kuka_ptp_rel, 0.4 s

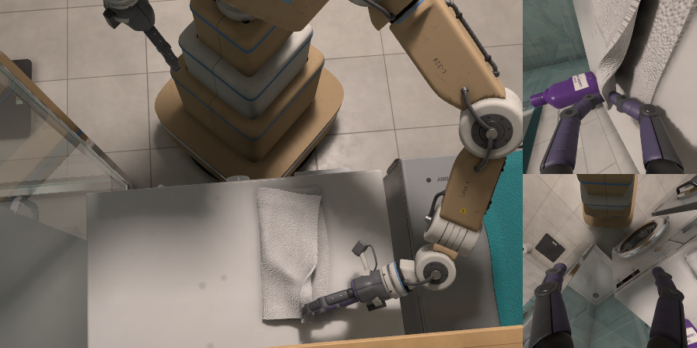R joints 122 -14 -92 90 -80 30 106, 283 26 1068, 0 0 -100, 0 100 0, 126, tips 0 -74 146, 0 74 147. L joints 15 76 -57 64 17 44 65, 438 542 892, 80 -47 -38, -24 32 -91, 0, tips 0 5 144, 0 -11 146. Torso joints 523. Camera 495 472 1935, -18 -15 -97, -65 76 0

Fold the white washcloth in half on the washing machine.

L: PTP_REL {A1 -0.13, A2 0.94, A3 0.22, A4 1.05, A5 -0.01, A6 -0.35, A7 0.42}
L: SET_thumb({thumb_x 0.0, thumb_y 24.3, thumb_z 13.7})
L: SET_index({index_x 0.0, index_y -28.3, index_z 21.1})
